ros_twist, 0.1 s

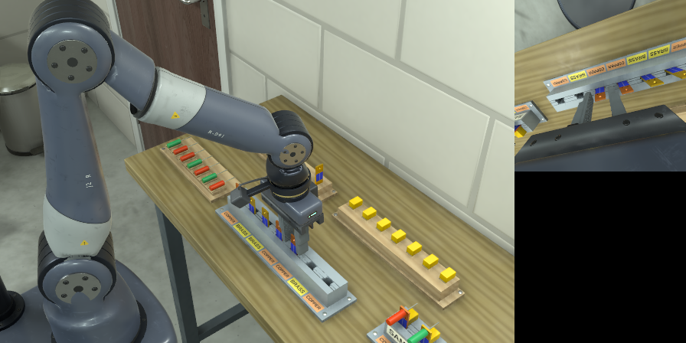R 389 -141 69, 7 -1 -100, 8 100 0, 30. Base. Camera -112 -703 827, 47 62 -62, 77 -63 -4

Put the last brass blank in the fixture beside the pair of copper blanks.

twist: {linear: {x: 0.015, y: 0.015, z: 0.098}, angular: {x: -0.03, y: 0.04, z: 0.44}}
gripper: {position: 0.030}
cmd_vel: {linear: {x: 0.000, y: 0.000}, angular: {z: 0.00}}
